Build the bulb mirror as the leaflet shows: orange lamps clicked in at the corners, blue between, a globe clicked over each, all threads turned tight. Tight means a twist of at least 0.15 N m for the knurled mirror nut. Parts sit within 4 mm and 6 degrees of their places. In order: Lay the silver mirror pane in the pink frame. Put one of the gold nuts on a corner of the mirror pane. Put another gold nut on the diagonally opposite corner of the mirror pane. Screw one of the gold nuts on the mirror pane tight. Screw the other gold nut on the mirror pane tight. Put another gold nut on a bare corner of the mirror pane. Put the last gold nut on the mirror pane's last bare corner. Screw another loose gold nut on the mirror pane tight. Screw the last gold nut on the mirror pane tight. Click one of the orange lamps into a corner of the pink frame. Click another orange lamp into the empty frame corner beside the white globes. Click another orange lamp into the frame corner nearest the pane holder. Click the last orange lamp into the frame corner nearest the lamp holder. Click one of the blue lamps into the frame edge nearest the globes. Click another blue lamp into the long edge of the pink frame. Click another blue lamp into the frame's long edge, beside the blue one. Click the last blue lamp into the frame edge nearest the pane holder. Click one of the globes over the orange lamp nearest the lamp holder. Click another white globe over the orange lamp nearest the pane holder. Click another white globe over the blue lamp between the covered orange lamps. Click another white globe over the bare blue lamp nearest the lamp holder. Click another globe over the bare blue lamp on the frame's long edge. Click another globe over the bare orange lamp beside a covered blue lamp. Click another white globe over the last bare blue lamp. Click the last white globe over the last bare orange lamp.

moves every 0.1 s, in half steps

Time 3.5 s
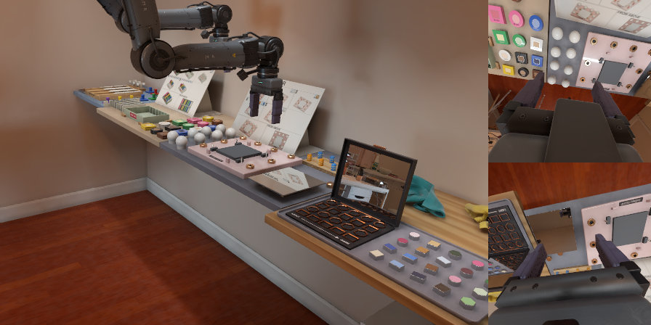C520 R523586582500600500437500578094e447537534 L479565697500600500563500422094e402518650

R500500500500500500460 L500500500500500500460
R507508492500492500460 L492510502500502500460
R516522481500482500460 L480528507500506500460
R523534474500474500500 L464548509500510500460
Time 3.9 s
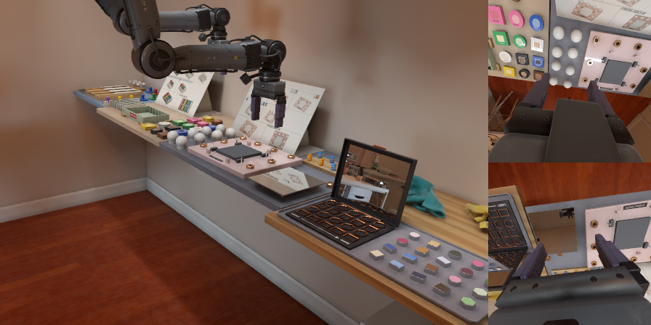C520 R526589579500600500430500571086e447537534 L476569698500600500561500420067e401519649

R528538473500468500500 L452564513500512500468
R530540469500466500460 L447574515500514500500
R531540467500466500460 L444576516500516500500
R528542468501466498462 L444576516500516500500
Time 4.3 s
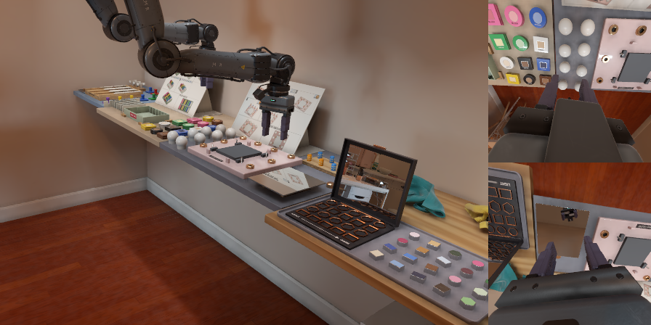C520 R532599572500600500414500550054e451536534 L464585701500600500551500414043e392525648

R528542473501468498500 L444576516500516500500
R523542477500470500500 L444576516500516500500
R517540482500472500500 L450576514500514500500
R509528489500482500500 L460568513500512500500
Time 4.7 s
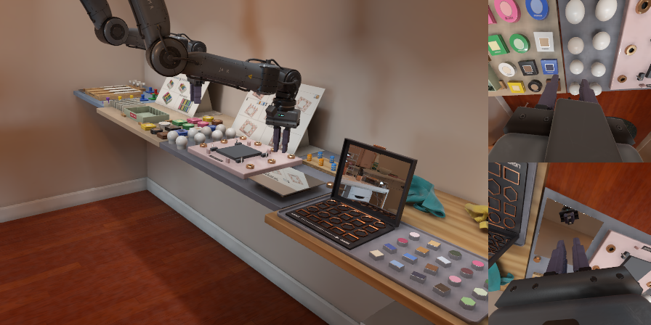C520 R537608567499600500405499530016e456535532 L452603705499600500541500409043e385528649

L473552507501510498500
R500500500501498498500 L488530504501506498500
L495512501
hold
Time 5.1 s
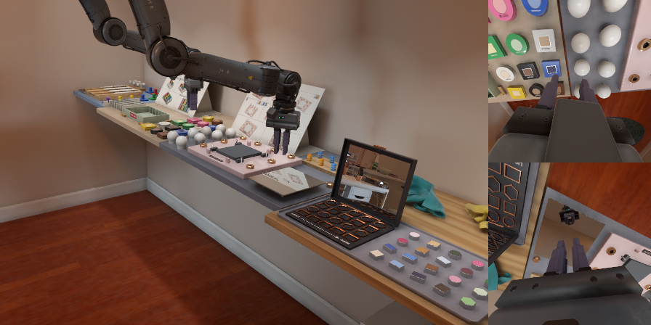C520 R537608567500600500404500528016e456535531 L450608706500600500537500407043e383528650

R502500501
hold
hold
Re515496490
Re525494482
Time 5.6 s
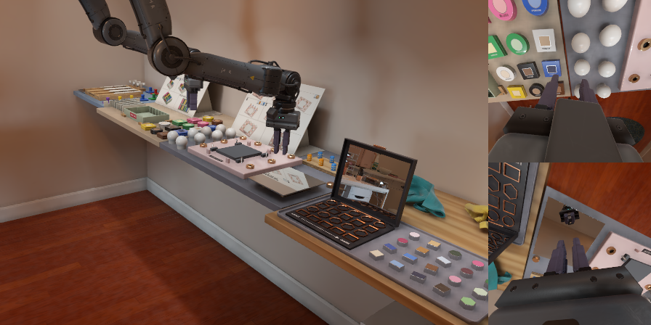C520 R537608567500600500404500528016e457535530 L450608706500600500537500407043e383528650

Re526492483
R500500500e527490486
Re530490485
Re534488483
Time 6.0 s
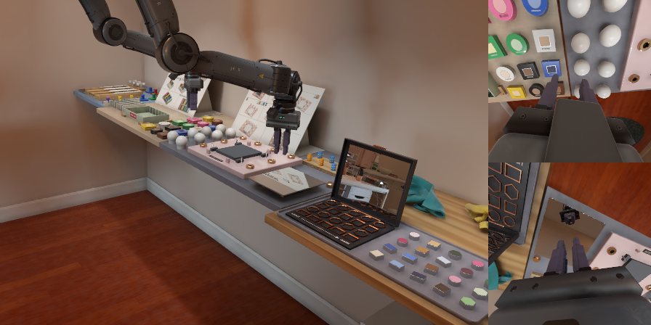C520 R537608567500600500404500528016e463533526 L450608706500600500537500407043e383528650

Re536484482
Re539482481
Re542480481
Re542476481
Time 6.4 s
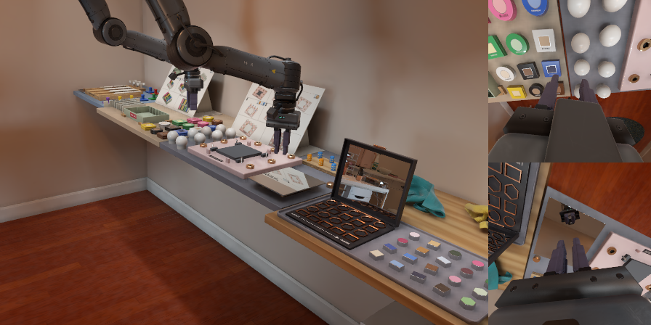C520 R537608567500600500404500528016e472529522 L450608706500600500537500407043e383528650

Re543474479
Re545472480
Re544470482
Re541468485
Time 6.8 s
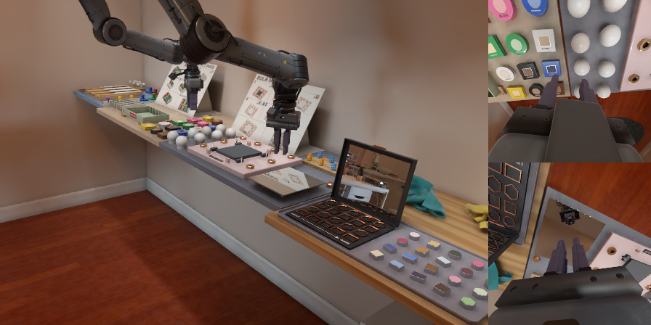C520 R537608567500600500404500528016e481523517 L450608706500600500537500407043e383528650

R500500500500500500500e540466487
R500500500e539466489
Re538466490
Re537466492
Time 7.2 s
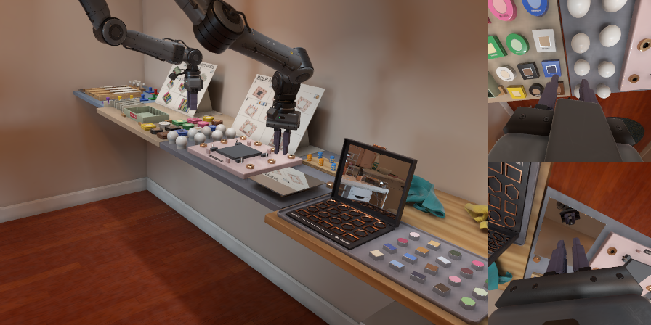C520 R537608567501600500404501529016e490515514 L450608706500600500537500407043e383528650

Re535464495
Re533464499
Re532464501
Re531464502
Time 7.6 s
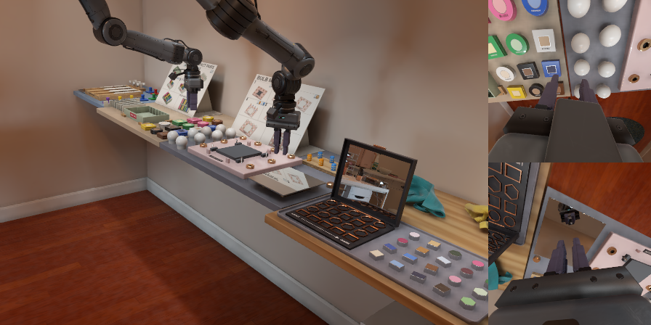C520 R537608567500600500404500528016e497507513 L450608706500600500537500407043e383528650

Re526468504
hold
hold
R498500499
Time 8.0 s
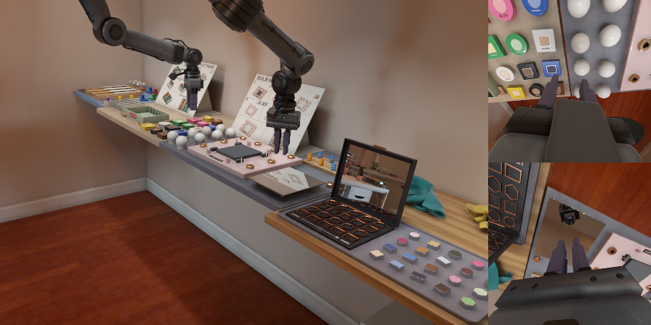C520 R537608567500600500404500528016e501503513 L450608706500600500537500407043e383528650

hold
hold
hold
L502500501e496494519
Le493490531
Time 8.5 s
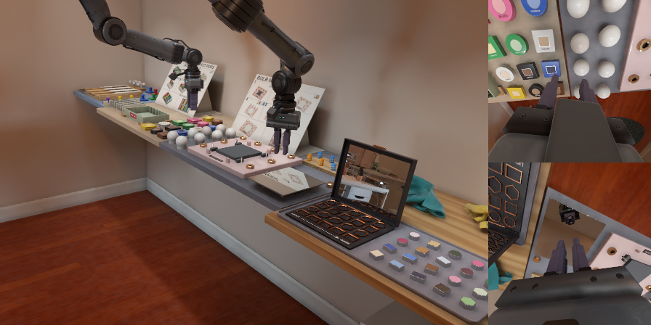C520 R537608567500600500404500528016e501503513 L450608706500600500537500407043e383528651

L499500502e495488532
Le497486533
Le498482534
Le502480536
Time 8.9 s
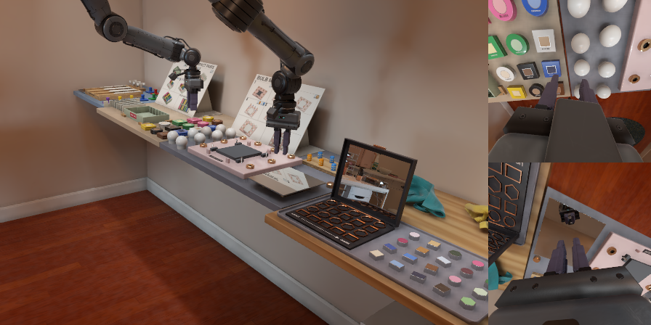C520 R537608567500600500404500528016e501503513 L450608706500600500537500407043e382525659

Le503476537
Le506474536
Le508472537
Le509472536
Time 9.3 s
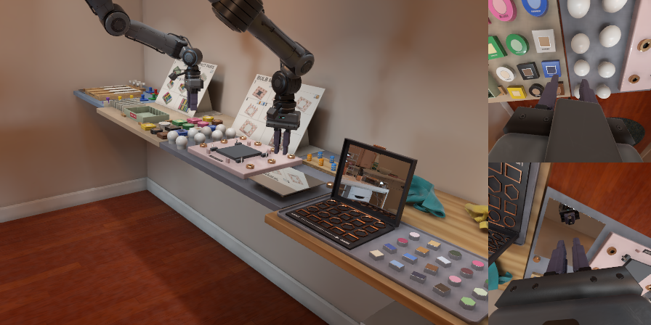C520 R537608567500600500404500528016e501503513 L450608706500600500537500407043e383519667

Le511470532
Le514470532
Le515470530
Le515470525
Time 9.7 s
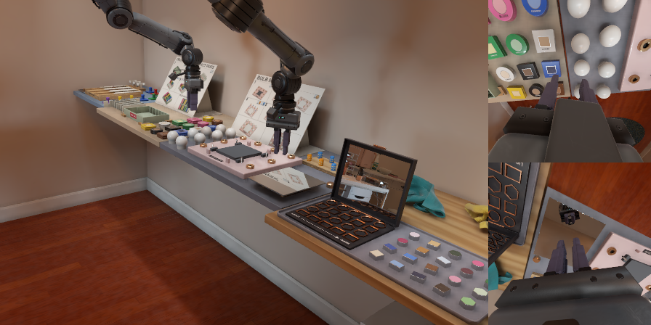C520 R537608567500600500404500528016e501503513 L450608706500600500537500407043e385513674

Le515470521
Le516472519
Le516472516
Le515474514
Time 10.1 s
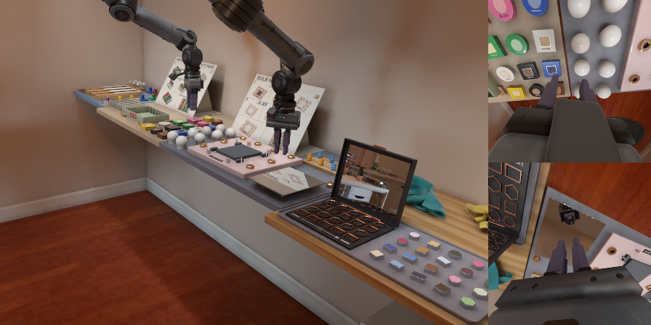C520 R537608567500600500404500528016e501503513 L450608706500600500537500407043e388506678

Le515474514
Le515476514
Le513476513
Le514476511
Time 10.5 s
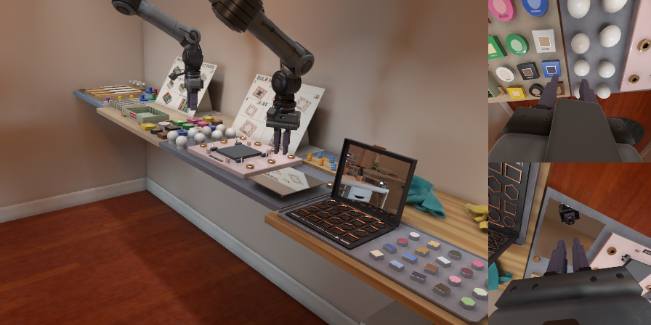C520 R537608567500600500404500528016e501503513 L450608706500600500537500407043e391501681

Le511480509
hold
hold
hold
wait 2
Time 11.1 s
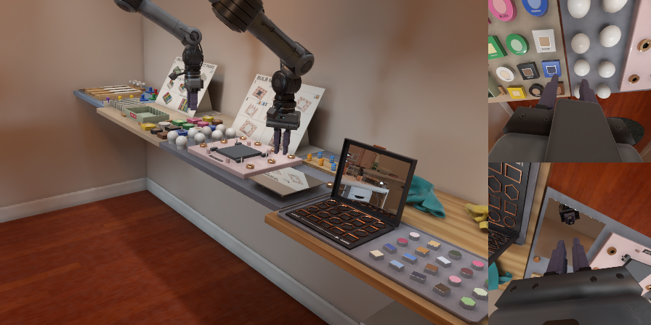C520 R537608567500600500404500528016e501503513 L450608706500600500537500407043e393498682

Re503502499 Le497502505
Re505506496 Le494504510
R500498500 L500498500
Re503510495 Le491508511
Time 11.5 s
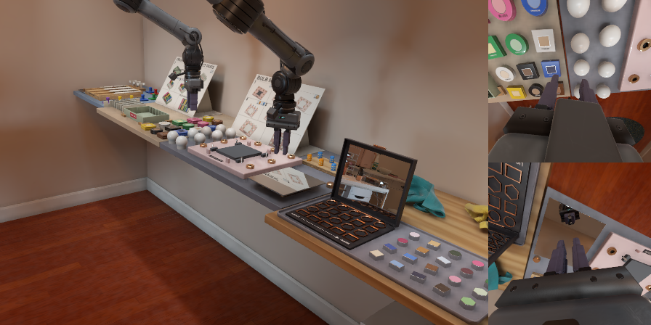C520 R537608567500600500404500528016e501504512 L450608705500600500537500407043e392499684

Re504514493 Le487514513
Re505516491 Le487516513
Re505514491 L500498500e489514514
Re505518491 Le489514514
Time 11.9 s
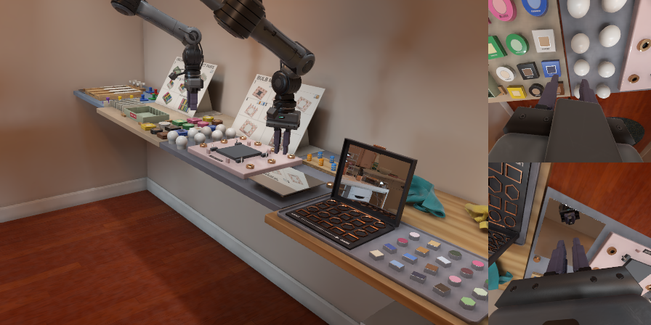C520 R537608567500600500404500528016e502507510 L450608706500600500537500407043e389502686

Re505520491 Le489518514
Re505520491 Le487520513
Re507520492 Le489520514
Re508522491 Le489520514
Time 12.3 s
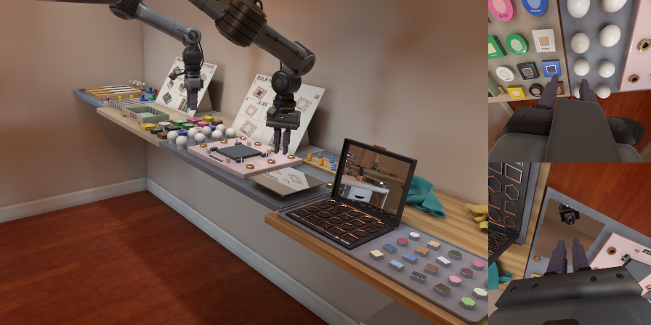C520 R537608567500600500404500528016e503512508 L450608706500600500537500407043e386506690

Re508524491 Le489522514
Re507526492 Le490524513
Re506526494 Le491524511
Re506524494 Le494522510
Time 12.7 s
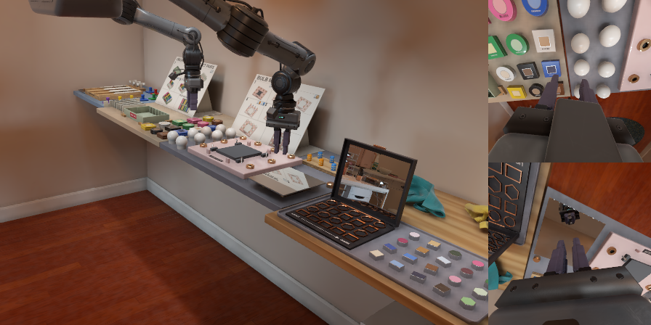C520 R537608567500600500404500528016e504517505 L450608706500600500537500407043e383511693

Re506524494 Le494522510
Re508524495 Le494522510
Re508524495 Le494522510
R502498501e509520496 Le495524509
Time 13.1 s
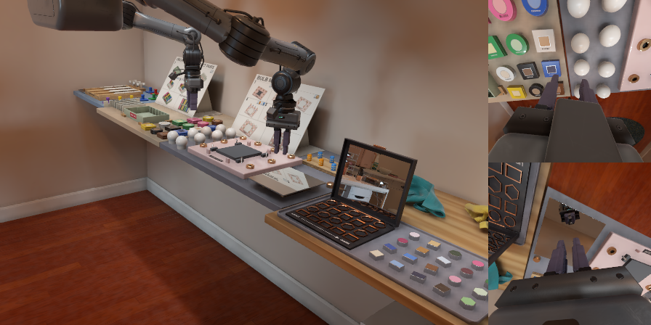C520 R537608567500600500404500528016e506522504 L450608706500600500537500407043e382516695

Re514510497 Le496524507
Re516502496 Le496522507
Re515500495 Le498522508
Re514500497 Le498520508
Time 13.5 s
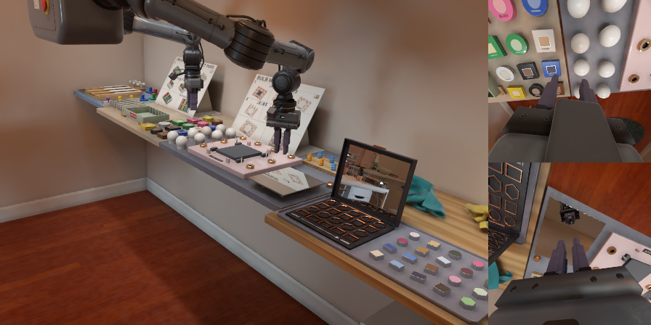C520 R537608567501600500404500528016e509524502 L450608705500600500537500407043e380521697

Re514500497 Le498516508
Re511500497 Le499510509
Re511500497 Le501504510
Re510502499 Le501502510
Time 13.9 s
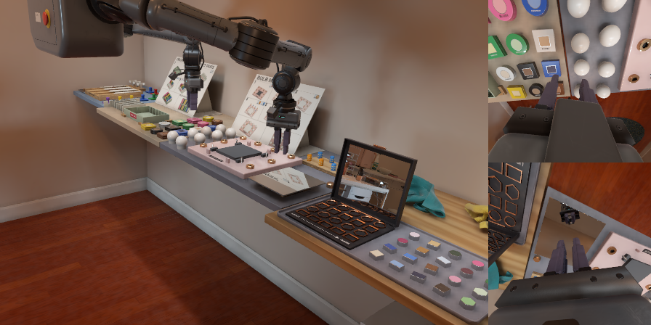C520 R537608567501600500404500528016e511524501 L450608705500600500537500407043e380524699

Re508502498 Le499502509
Re508500498 Le500502507
R500502500e505502499 Le500504507
Re505504499 Le501504505
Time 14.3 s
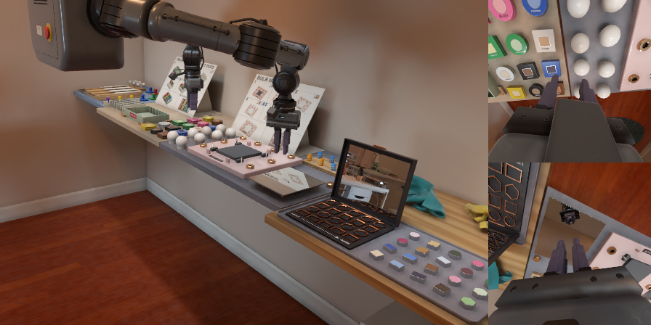C520 R537608567501600500404500528016e513524501 L450608706500600500537500407043e379524701

Re505504499 Le500504504
Re503508499 Le500506504
Re503508499 Le501506503
Re502504501 Le501504503
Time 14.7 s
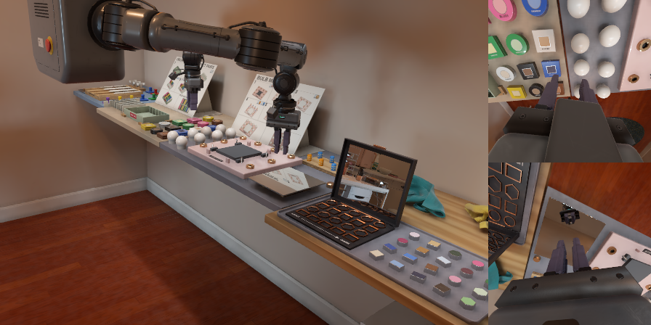C520 R537608567500600500404500528016e513525500 L450608706500600500537500407043e379525702

Re502502501 L500502500e499504502
Re502502501 Le499502502
hold
Re500502500 Le500502500
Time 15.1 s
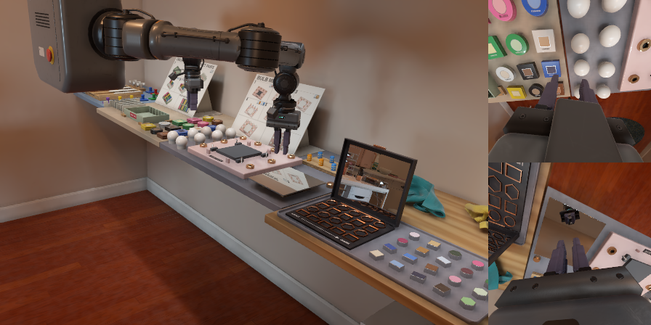C520 R537608567500600500404500528016e514526500 L450608705500600500537500407043e379526702

R500502500
Re500502500 Le500502500
hold
hold
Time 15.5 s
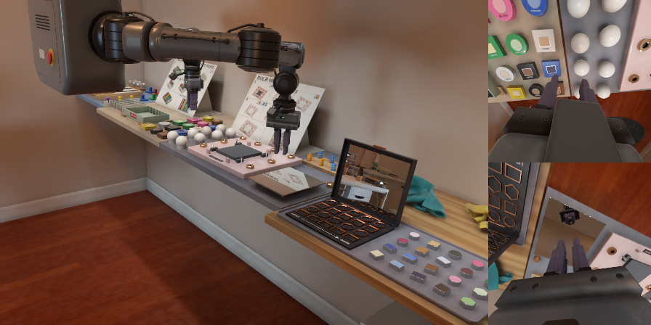C520 R537608567500600500404500528016e514526500 L450608706500600500537500407043e379526702

hold
hold
R496504500508512502500e492496481
R491508499517524503500
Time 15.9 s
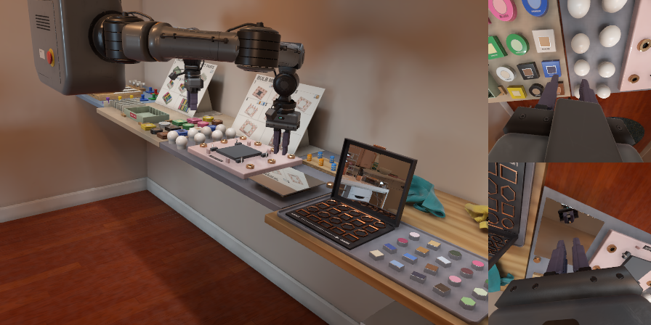C520 R536609567500600504406498534016e513526498 L450608706500600500537500407043e379526702

R489510496520528505500
R489510496522528506500
R489510498521526503500
R489510498521526503500
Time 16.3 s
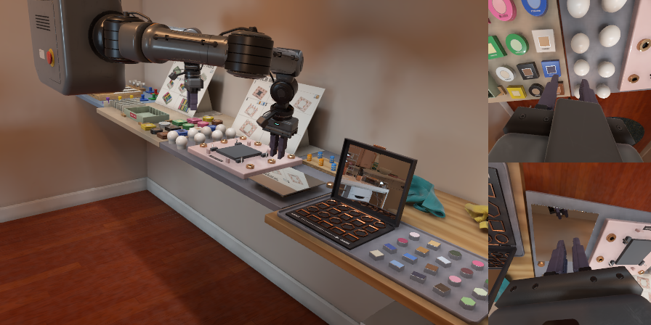C520 R534611567499598520415488552016e509528487 L450608706500600500537500407043e379526702

R489508498520528505500
R492508498520528505500
R492508498521526503500
R490508497521526503500
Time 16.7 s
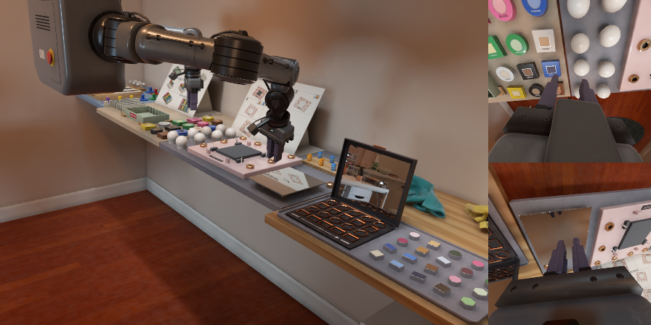C520 R532613566502593536429476566016e502529477 L450608706500600500537500407043e379526702

R490508497521528503500
R492508498521528503500
R492508498522526506500
R492508498522526506500
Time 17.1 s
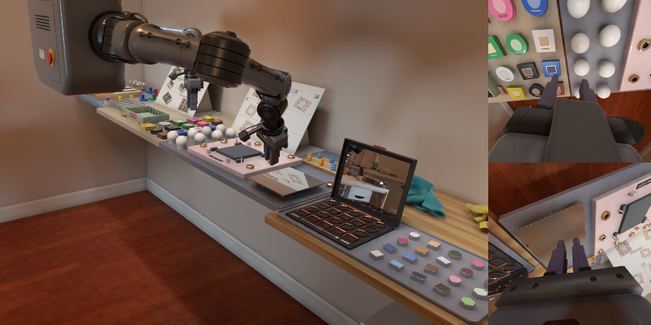C520 R530615565508587549445462575016e496529468 L450608706500600500537500407043e379526702

R493508496521526503500
R493506496521528503500
R493506496520528505500
R493506496521526503500
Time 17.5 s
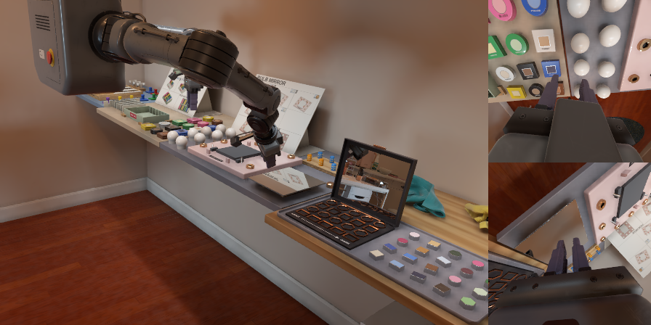C520 R528616565517578560463449578016e489528462 L450608706500600500537500407043e379526702

R491506495521526503500
R492508493520528505500
R493508496520526505500
R496506495520524502500
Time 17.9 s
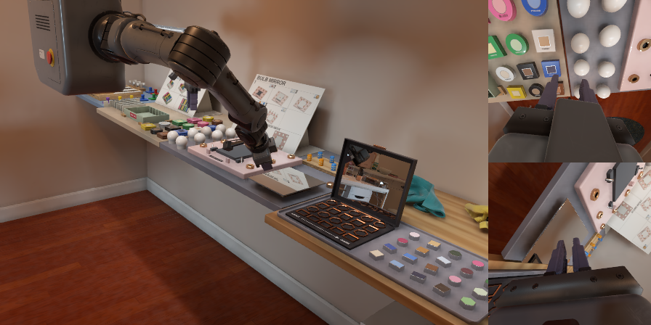C520 R527618564528569567481436574016e485527458 L450608706500600500537500407043e379526702

R498502496512516500500
R498500499
hold
hold
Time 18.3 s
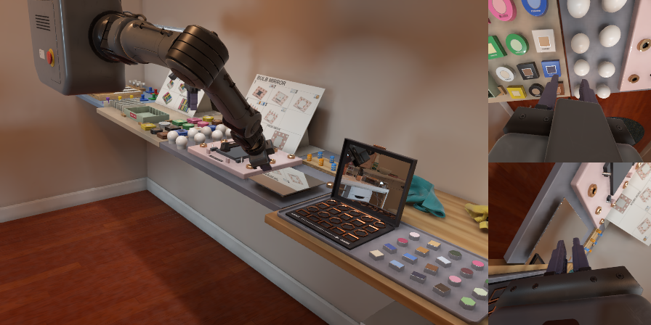C520 R527618563531567568484434573016e484527458 L450608706500600500537500407043e379526702

R497508498512508500500
R491514495524516498500
R491516492530520497500
R492516490530520497500
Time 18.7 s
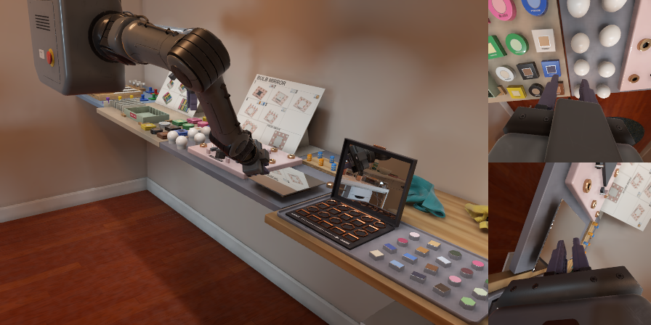C520 R525621562540554574491422562016e485529458 L450608705500600500537500407043e379526702

R493516491528520496500
R493516491528520496500
R492514490530520497500
R492514490530522497500
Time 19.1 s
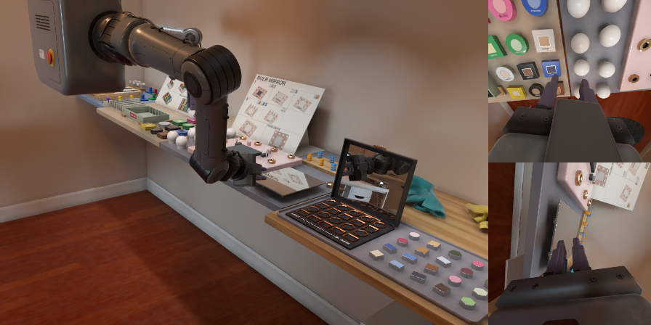C520 R523624560553536577497410544016e491536464 L450608706500600500537500407043e379526702

R493516491530522497500
R493516491530520497500e512574538
R496518491530520497500e501580533
R496520491527522498500e494582534
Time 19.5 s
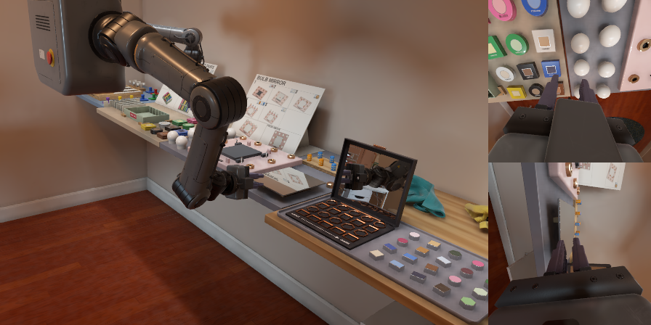C520 R522628558565518573501403523016e494551472 L450608705500600500537500407043e379526702

R498516496525520497500e487576530
R498516499524516498500e471570513
R501516498523516497500e454566498
R507520497520516498500e448564497
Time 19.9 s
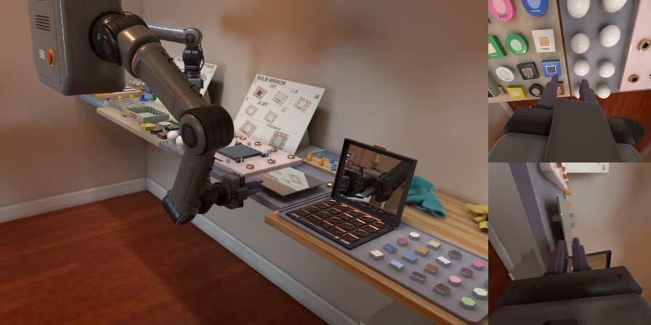C520 R522632557575504566501400505016e488567475 L450608705500600500537500407043e379526702

R515520506515512498500e460550501
R525512520e477530503
R533502527e492512502
R534500525e496506502
